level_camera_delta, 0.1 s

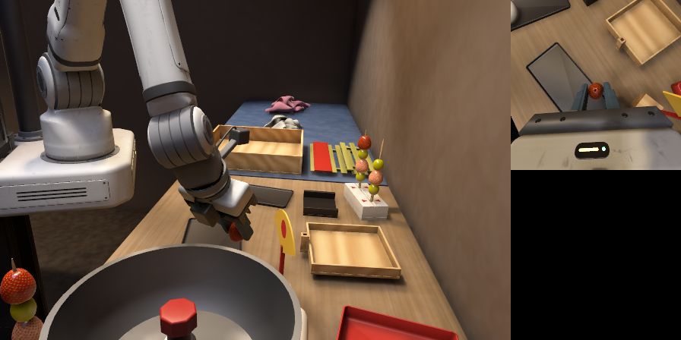R -22 324 579, 32 84 44, 82 -1 -57, 28. Camera 411, 1 35 94, 100 -3 0

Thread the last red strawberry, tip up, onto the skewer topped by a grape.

R539473528499501502499
